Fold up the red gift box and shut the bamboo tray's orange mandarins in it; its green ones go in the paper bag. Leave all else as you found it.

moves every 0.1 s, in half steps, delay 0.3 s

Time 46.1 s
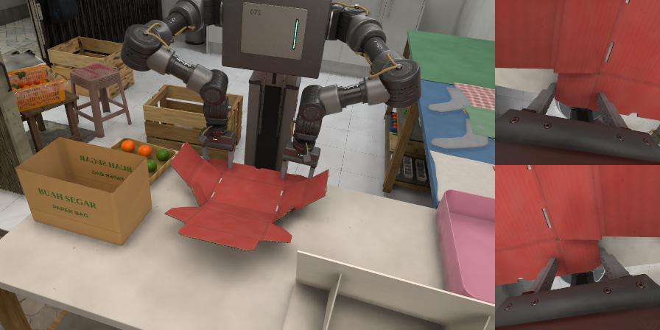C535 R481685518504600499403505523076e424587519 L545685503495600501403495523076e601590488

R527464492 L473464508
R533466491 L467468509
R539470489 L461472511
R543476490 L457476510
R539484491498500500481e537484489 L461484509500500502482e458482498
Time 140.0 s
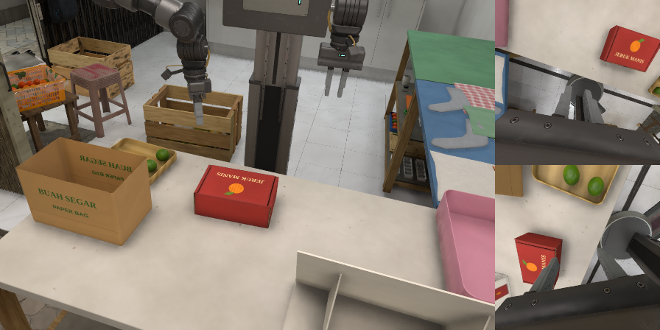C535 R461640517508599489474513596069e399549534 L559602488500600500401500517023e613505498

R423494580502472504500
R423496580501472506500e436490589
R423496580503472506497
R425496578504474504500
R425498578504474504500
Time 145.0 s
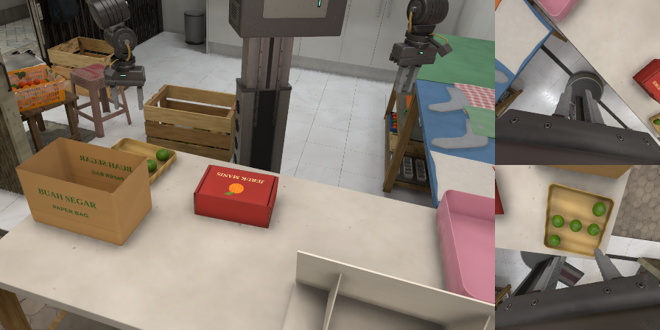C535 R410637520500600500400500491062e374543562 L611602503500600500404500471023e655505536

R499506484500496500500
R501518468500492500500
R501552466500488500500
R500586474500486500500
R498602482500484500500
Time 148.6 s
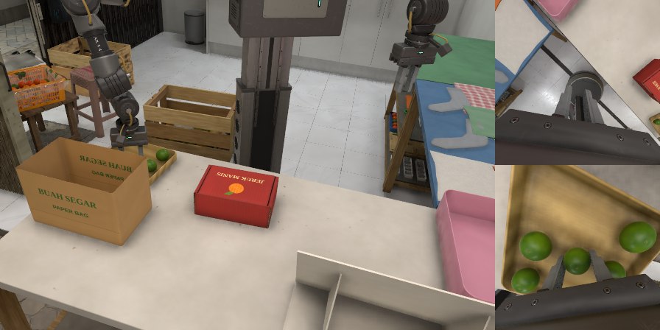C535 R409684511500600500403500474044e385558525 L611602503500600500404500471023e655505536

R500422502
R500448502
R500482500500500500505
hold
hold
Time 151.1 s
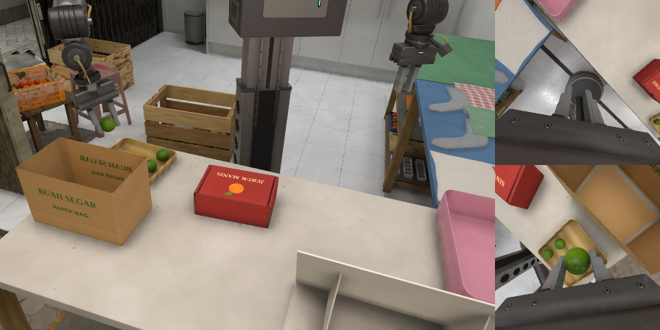C535 R402636486527596496430517430042e377542542 L611602503500600500404500471023e655505536

R473494413485470485500
R479498416485468487500
R491514423483470486500e562522389
R502534432485472487500e576522390
R517556447489482493500e557530425
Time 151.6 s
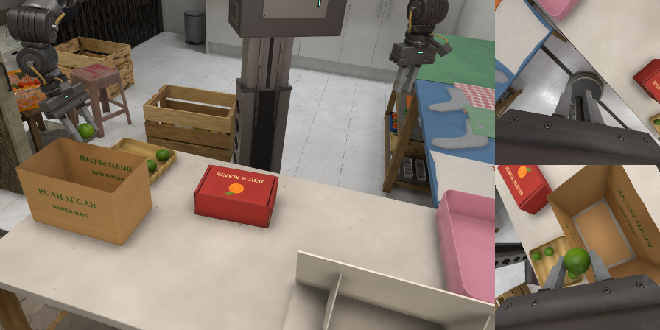C535 R395633464543590495456517412042e386548520 L610602503500600500404500471023e655505536

R533578467494492499500e531540469
R545594486e512544497
R553598493e512550499
R553596495e516554497
R555596495
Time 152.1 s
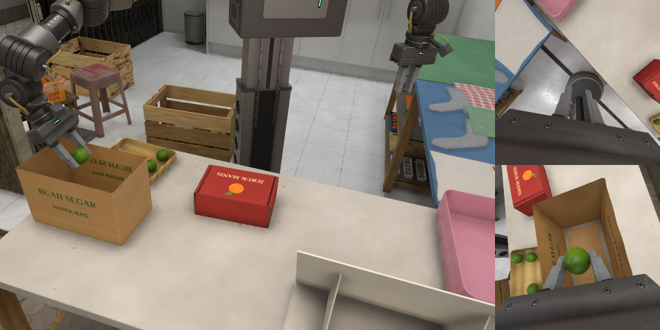C535 R400646450551586496473511404042e399557503 L611602503500600500404500471023e655505536

R557598495
R555594495
R547582496
R536566499
R524544498
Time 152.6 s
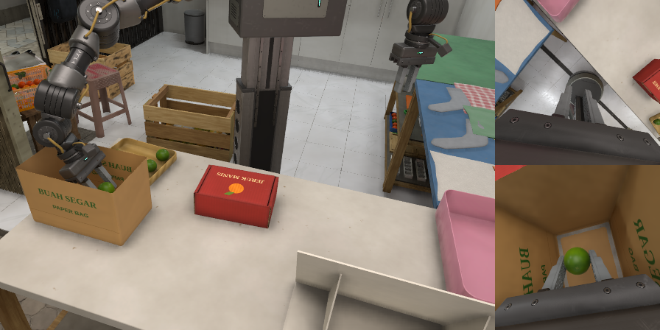C535 R414671449551586495473511404042e407573500 L611602503500600500404500471023e655505536

R518530500500500500515
R508514501
R504506500
hold
hold
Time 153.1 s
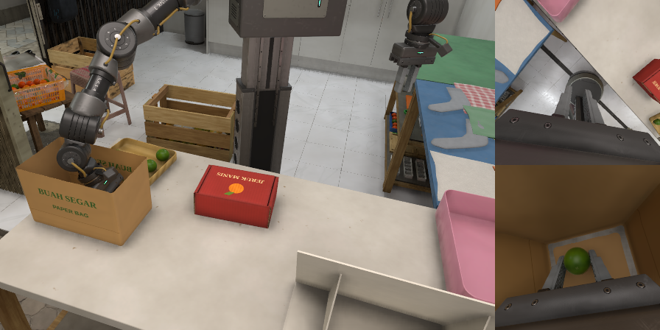C535 R422684448551586495472511405043e415582499 L611602503500600500404500471023e655505536

hold
hold
hold
R498500500
hold
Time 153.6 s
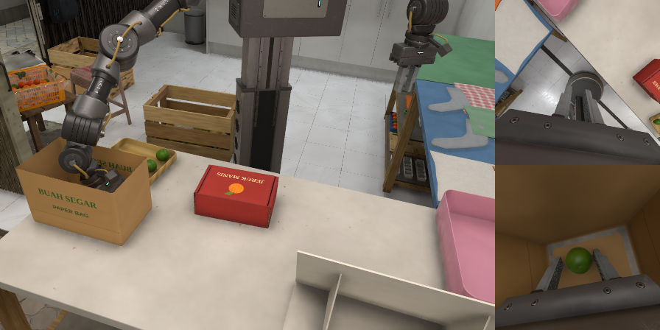C535 R422684448550586495472511405057e415582499 L611602503500600500404500471023e655505536

hold
R488480501
R476458502
R460432503
R453416508
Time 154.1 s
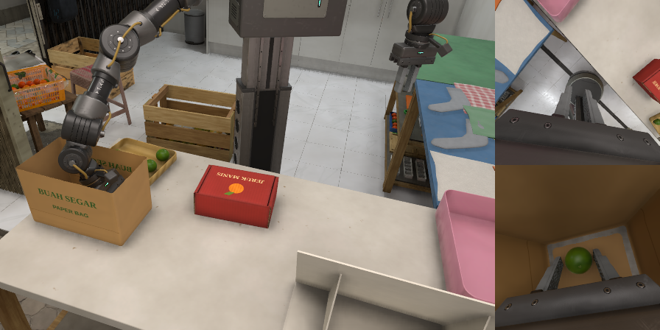C535 R422684448551586495472511405057e414581499 L611602503500600500404500471023e655505536

R445406507
R447408507500500500500
R447408505
R447408505500500502500
R447408507497498510500
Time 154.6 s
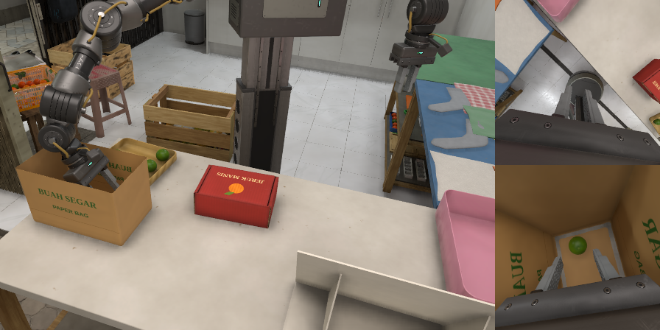C535 R410665449550586495472510405057e401565503 L610602503500600500404500471023e655505536

R449410512495498516500
R465414531497498516500
R486424551497498514503
R510452573497498512500
R528482589499498508500
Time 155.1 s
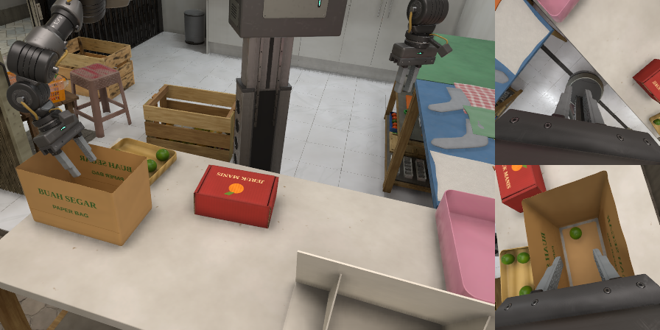C535 R397641451543590492472505404057e391548511 L611602503500600500404500471023e655505536

R542502594499498508500
R550510591499500508500
R552520589499500506500
R549530587497498506500
R543546582497498506500
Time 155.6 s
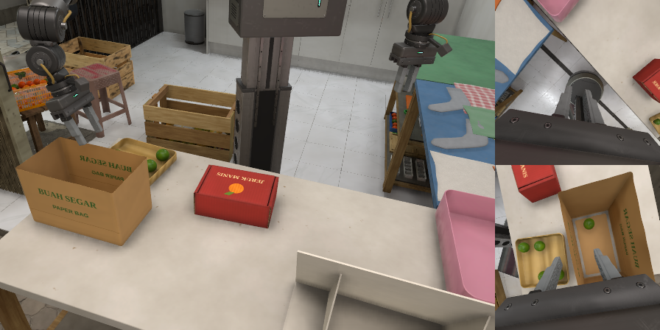C535 R402634472534594491473500404060e378545538 L610602503500600500404500471023e655505536

R540558576499498506500
R536570569499498508500
R535576563497500508500
R535580559497500508500
R534580553499498506500
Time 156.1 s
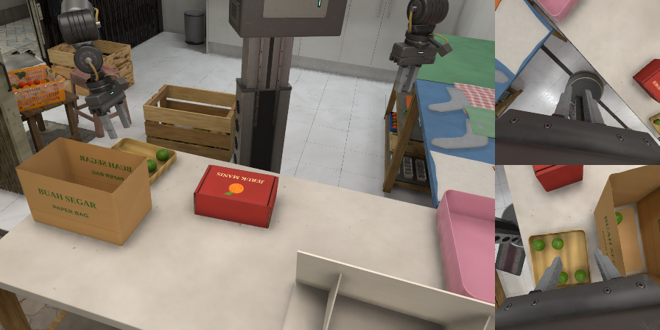C535 R413645493528595490474497403060e375545549 L611602503500600500404500471023e655505536

R527566540499498506500
R520550528
R509526515498500502500
hold
hold
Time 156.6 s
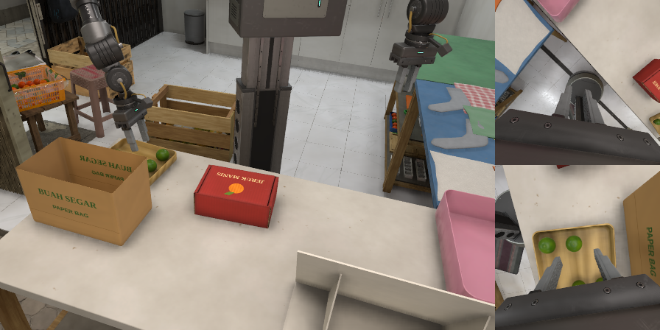C535 R421664506522597489475494403060e378547540 L611602503500600500404500471023e655505536

hold
hold
hold
R500500498
R502500498
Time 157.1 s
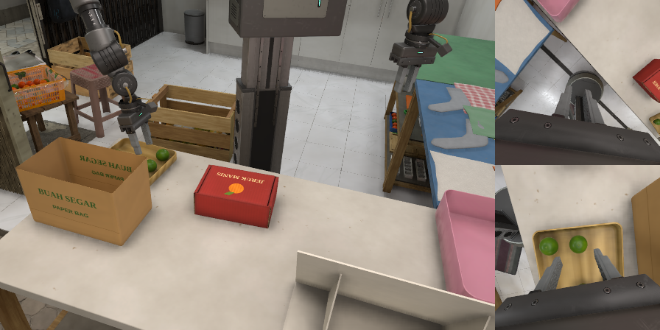C535 R421666508521597488475493403060e378548539 L611602503500600500404500471023e655505536

R502500498
hold
hold
R506530495
R513558489
R517574487e530546432
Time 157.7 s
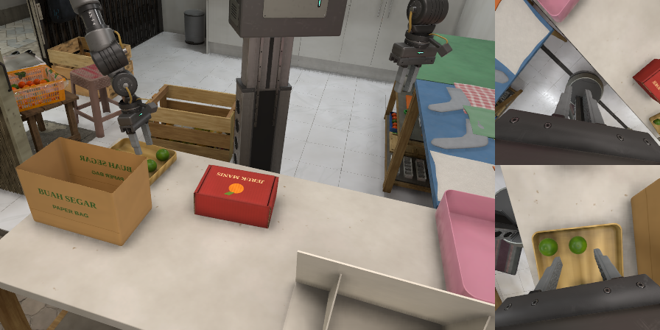C535 R422666507521597488475493403060e378548539 L611602503500600500404500471023e655505536

R517572487e529554448
R512556495e521546470
R508532497e514530483
R504514500
hold
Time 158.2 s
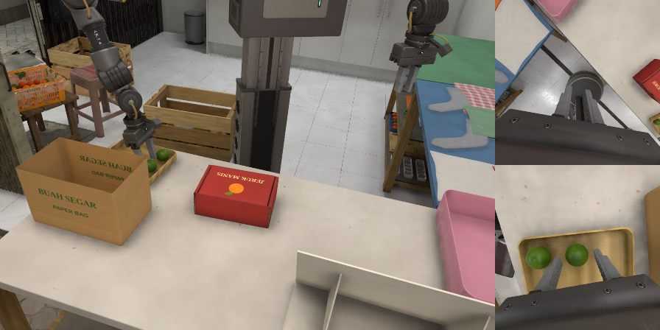C535 R425682505522597488476494403060e385559525 L611602503500600500404500471023e655505536

hold
R500500500500500500495
hold
hold
R500500502500500500495
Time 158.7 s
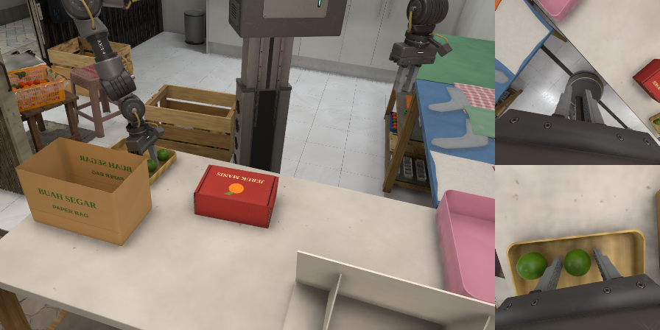C535 R426684504521597488475493403060e385560524 L611602503500600500404500471023e655505536

hold
R500500500500500500495
hold
R500498500500500500495
hold
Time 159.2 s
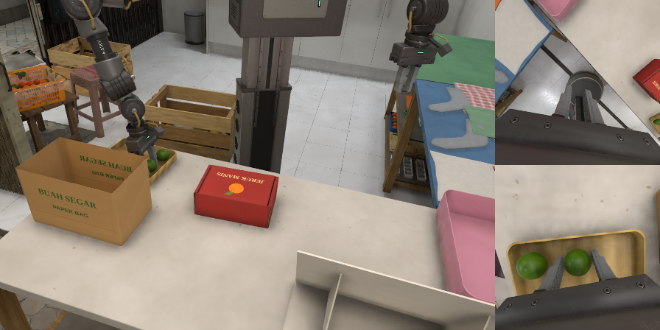C535 R426685505522597488475493403046e385560524 L611602503500600500404500471023e655505536

hold
R500496500500500500495
R496480502
R490458505
R485434509
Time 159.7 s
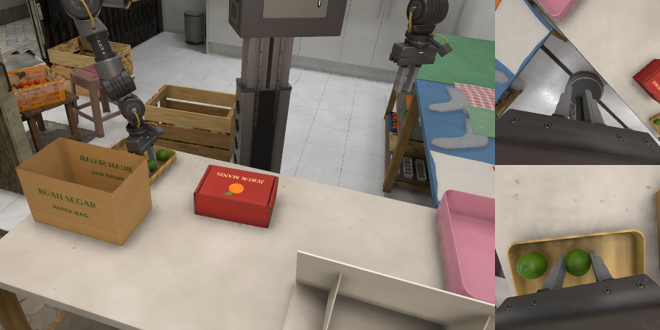C535 R426684505522597488475493403044e385560524 L611602503500600500404500471023e655505536

R485424511
R489448509
R496480504
hold
hold
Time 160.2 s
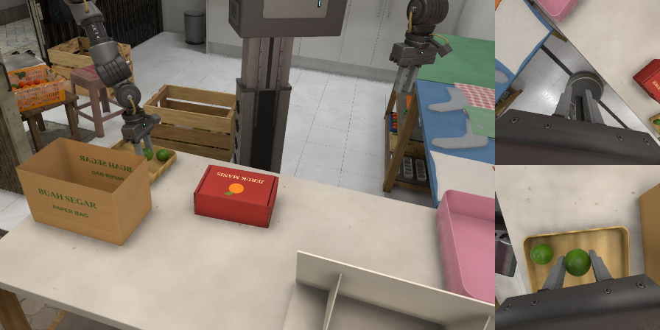C535 R423671506521597488475493403043e379550535 L611602503500600500404500471023e655505536

hold
hold
R500498504
hold
hold
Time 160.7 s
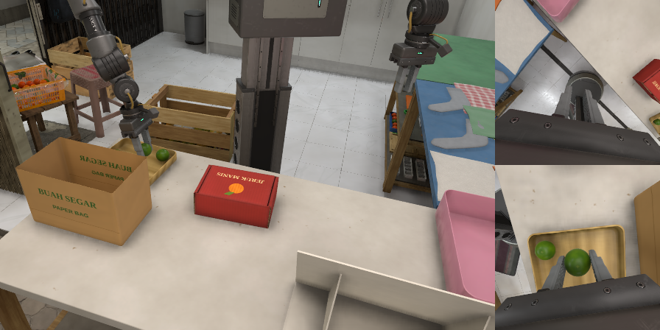C535 R423670506522597488475494403043e379550535 L611602503500600500404500471023e655505536

hold
R492480495496502496500
R485456489495502494500
R476430478495502494500
R473414466
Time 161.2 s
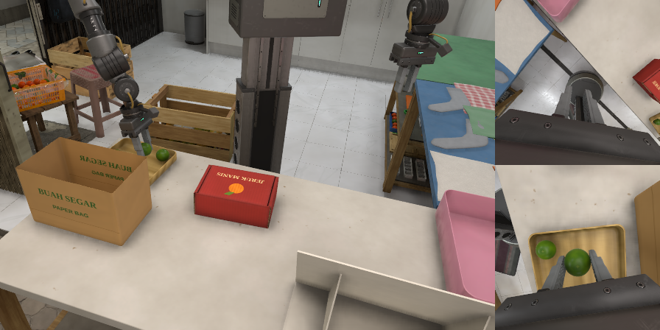C535 R422670506522597488475493403043e379549537 L611602503500600500404500471023e655505536

R470410453498500496500
R469414445
R465420437500500498500
R464426431498502498500
R459442422
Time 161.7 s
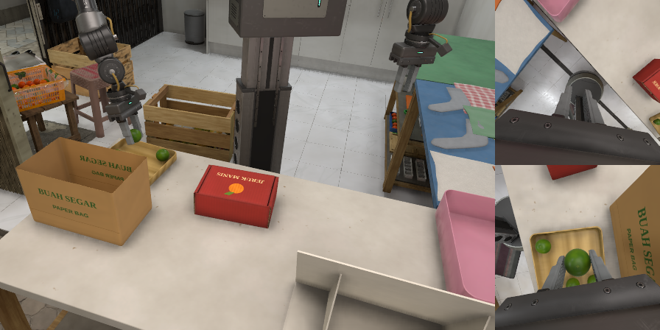C535 R416650498526595484474491404043e375540549 L611602503500600500404500471023e655505536

R453456414498500498500
R452472407498500498500
R450484405498500498500
R452500403498500498500
R460516408498502498500
